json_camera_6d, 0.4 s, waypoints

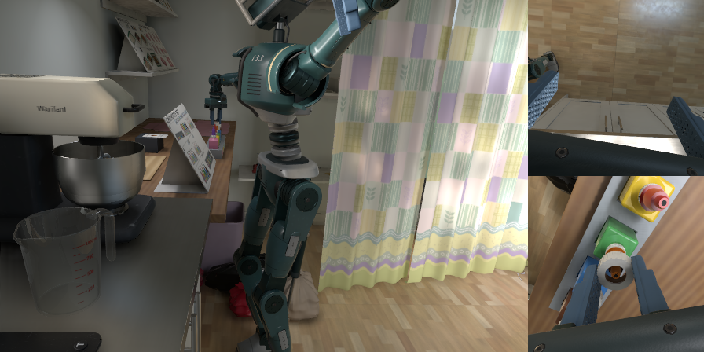R -247 -276 1949, -5 96 29, -70 17 -70, 32. L 151 -268 679, 27 93 26, -8 29 -95, 110. Base. Camera 1321, 5 -95 -30
{"right": {"position": [-0.247, -0.276, 1.949], "rotation": [0.715, 0.238, -0.657, -0.697, 0.175, -0.696], "gripper": 0.032}, "left": {"position": [0.151, -0.268, 0.679], "rotation": [0.959, -0.236, -0.154, -0.081, 0.292, -0.953], "gripper": 0.110}, "base": [0.000, 0.000, 0.000]}

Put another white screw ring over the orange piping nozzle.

{"right": {"position": [-0.248, -0.252, 1.957], "rotation": [0.715, 0.239, -0.657, -0.697, 0.173, -0.696], "gripper": 0.022}, "left": {"position": [0.151, -0.267, 0.679], "rotation": [0.959, -0.236, -0.154, -0.081, 0.291, -0.953], "gripper": 0.110}, "base": [0.000, 0.000, 0.000]}
